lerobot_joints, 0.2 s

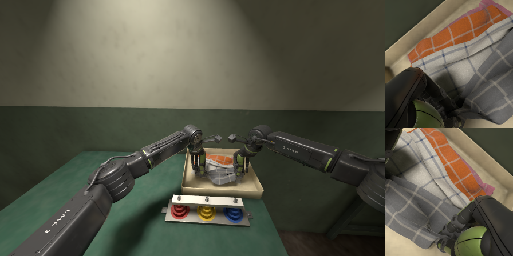R joints 95 38 -97 76 -87 71 -147, 569 -192 857, -38 8 -92, 92 14 -37, 0, tips 18 42 125, 22 54 127, 7 53 127, -12 47 122, -28 49 110. L joints 82 5 -74 56 70 -80 43, 589 -27 846, -36 -8 -93, -92 16 35, 0, tips 17 -33 124, 21 -48 125, 5 -46 125, -12 -47 122, -27 -49 109. Torso joints 308. Base. Camera 116 2 1308, 90 4 -44, 4 -100 0
{"right_j1.pos": 95.1, "right_j2.pos": 37.9, "right_j3.pos": -96.8, "right_j4.pos": 75.8, "right_j5.pos": -87.3, "right_j6.pos": 70.8, "right_j7.pos": -146.8, "right_grip.pos": 0, "right_thumb_x.pos": 17.5, "right_thumb_y.pos": 42.0, "right_thumb_z.pos": 124.7, "right_index_x.pos": 22.1, "right_index_y.pos": 54.2, "right_index_z.pos": 126.8, "right_middle_x.pos": 7.3, "right_middle_y.pos": 53.2, "right_middle_z.pos": 126.7, "right_ring_x.pos": -12.5, "right_ring_y.pos": 46.9, "right_ring_z.pos": 121.7, "right_little_x.pos": -27.9, "right_little_y.pos": 48.8, "right_little_z.pos": 109.7, "left_j1.pos": 82.3, "left_j2.pos": 5.2, "left_j3.pos": -74.5, "left_j4.pos": 56.1, "left_j5.pos": 69.9, "left_j6.pos": -80.2, "left_j7.pos": 43.0, "left_grip.pos": 0, "left_thumb_x.pos": 16.9, "left_thumb_y.pos": -32.6, "left_thumb_z.pos": 123.6, "left_index_x.pos": 20.9, "left_index_y.pos": -47.8, "left_index_z.pos": 124.8, "left_middle_x.pos": 4.7, "left_middle_y.pos": -45.9, "left_middle_z.pos": 124.7, "left_ring_x.pos": -12.4, "left_ring_y.pos": -46.8, "left_ring_z.pos": 122.0, "left_little_x.pos": -27.2, "left_little_y.pos": -48.6, "left_little_z.pos": 109.2, "t1.pos": 308.0, "forward.pos": 0.0, "left.pos": 0.0, "turn_left.pos": 0.0}

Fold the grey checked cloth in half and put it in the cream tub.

{"right_j1.pos": 95.1, "right_j2.pos": 38.6, "right_j3.pos": -96.9, "right_j4.pos": 77.1, "right_j5.pos": -87.6, "right_j6.pos": 70.6, "right_j7.pos": -146.1, "right_grip.pos": 0, "right_thumb_x.pos": 21.0, "right_thumb_y.pos": 81.3, "right_thumb_z.pos": 101.5, "right_index_x.pos": 19.1, "right_index_y.pos": 28.2, "right_index_z.pos": 113.4, "right_middle_x.pos": 4.9, "right_middle_y.pos": 39.2, "right_middle_z.pos": 119.1, "right_ring_x.pos": -12.5, "right_ring_y.pos": 47.2, "right_ring_z.pos": 121.7, "right_little_x.pos": -27.8, "right_little_y.pos": 48.8, "right_little_z.pos": 109.7, "left_j1.pos": 81.9, "left_j2.pos": 5.8, "left_j3.pos": -74.5, "left_j4.pos": 57.5, "left_j5.pos": 69.9, "left_j6.pos": -80.6, "left_j7.pos": 43.8, "left_grip.pos": 0, "left_thumb_x.pos": 19.9, "left_thumb_y.pos": -70.2, "left_thumb_z.pos": 104.5, "left_index_x.pos": 17.9, "left_index_y.pos": -26.2, "left_index_z.pos": 113.5, "left_middle_x.pos": 5.2, "left_middle_y.pos": -36.5, "left_middle_z.pos": 119.1, "left_ring_x.pos": -12.4, "left_ring_y.pos": -47.7, "left_ring_z.pos": 122.0, "left_little_x.pos": -27.1, "left_little_y.pos": -49.4, "left_little_z.pos": 109.2, "t1.pos": 308.0, "forward.pos": 0.0, "left.pos": -0.2, "turn_left.pos": 0.0}
